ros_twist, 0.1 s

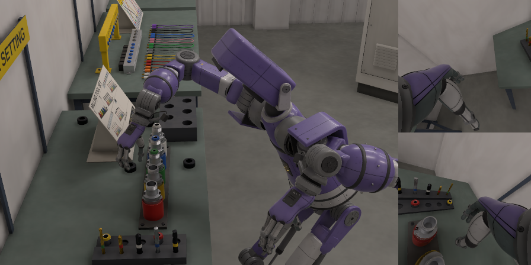R 524 -224 206, -1 1 -100, 92 38 0, 46, tips 15 16 125, 24 77 126, 6 77 126, -10 41 66. L 334 429 323, 0 0 -100, -99 -17 0, 96, tips 15 12 123, 21 -106 124, 4 -106 125, -13 -107 122. Base. Camera 923 1281 1217, -34 -79 -50, -91 40 -1

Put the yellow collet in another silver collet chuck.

right_twist: {linear: {x: 0.135, y: 0.122, z: -0.035}, angular: {x: -0.01, y: -0.01, z: -1.08}}
right_gripper: {position: 0.046}
right_thumb: {thumb_x: 0.000, thumb_y: 0.000, thumb_z: 0.000}
right_index: {index_x: 0.000, index_y: 0.000, index_z: 0.000}
right_middle: {middle_x: 0.000, middle_y: 0.000, middle_z: 0.000}
right_ring: {ring_x: 0.000, ring_y: 0.000, ring_z: 0.000}
left_twist: {linear: {x: 0.000, y: 0.000, z: 0.000}, angular: {x: 0.00, y: 0.00, z: 0.00}}
left_gripper: {position: 0.096}
left_thumb: {thumb_x: 0.000, thumb_y: 0.000, thumb_z: 0.000}
left_index: {index_x: 0.000, index_y: 0.000, index_z: 0.000}
left_middle: {middle_x: 0.000, middle_y: 0.000, middle_z: 0.000}
left_ring: {ring_x: 0.000, ring_y: 0.000, ring_z: 0.000}
cmd_vel: {linear: {x: 0.000, y: 0.000}, angular: {z: 0.00}}
